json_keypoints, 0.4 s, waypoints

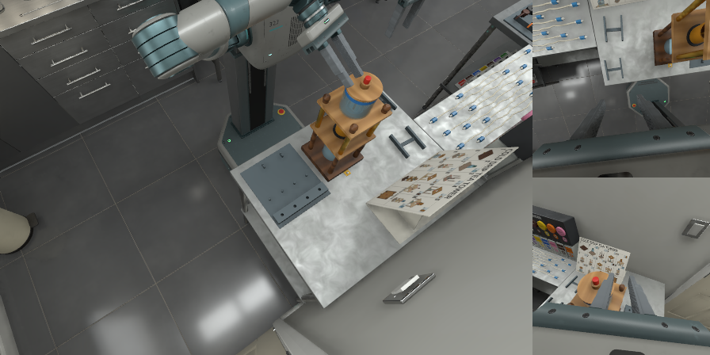R 497 -65 1301, 79 22 -57, 26 -96 -1, 33. L 352 311 1175, 0 0 -100, 0 -100 0, 73. Base. Camera 812 -561 1901, -31 23 -92, 56 83 2
{"right": {"points": [402.2, -91.7, 1369.2, 489.9, -39.1, 1301.0, 504.0, -90.7, 1300.4]}, "left": {"points": [351.9, 311.3, 1294.7, 351.8, 264.7, 1174.7, 351.7, 357.8, 1174.7]}, "base": [0.0, 0.0, 0.000]}

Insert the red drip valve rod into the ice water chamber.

{"right": {"points": [403.1, -194.7, 1353.4, 490.9, -142.5, 1285.0, 504.9, -194.1, 1284.5]}, "left": {"points": [352.4, 310.7, 1294.6, 352.2, 264.2, 1174.6, 352.1, 357.3, 1174.6]}, "base": [-0.1, -0.2, 0.000]}
